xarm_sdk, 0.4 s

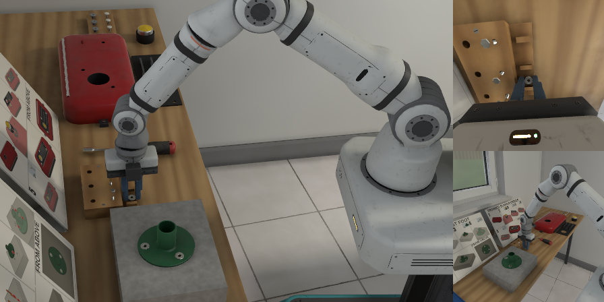R 640 -64 23, 1 0 -100, -98 -18 -1, 17. Base. Camera 573 1061 1065, -10 -77 -63, -100 6 7
arm.set_servo_cartesian([640.2, -64.2, 22.5, -179.6, -0.1, -79.9])
arm.set_gripper_position(131)
base.move(0.0, 0.0, 0.0)

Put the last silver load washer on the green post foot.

arm.set_servo_cartesian([635.6, -57.6, 89.6, -179.5, -0.1, -75.0])
arm.set_gripper_position(100)
base.move(0.2, 0.0, 0.0)
